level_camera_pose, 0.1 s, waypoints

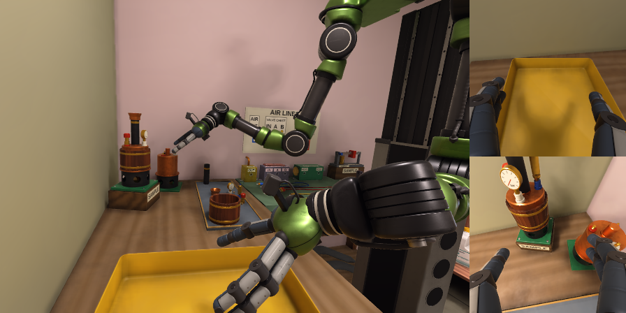R -224 142 921, -76 64 -10, -15 -2 99, 121, tips 0 -70 145, 12 69 146, -12 68 147. L 3 212 293, -81 58 -9, -9 3 100, 126, tips 0 75 145, 12 -74 147, -12 -74 147. Base. Camera 361, 1 18 98, 100 -6 0
R444535480424564490485498599121t500500500i500500500m500500500 L501553323419558491491503600126t500500500i500500500m500500500 B500500500

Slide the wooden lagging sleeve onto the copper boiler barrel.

R460542465423562486482500598121i500499500
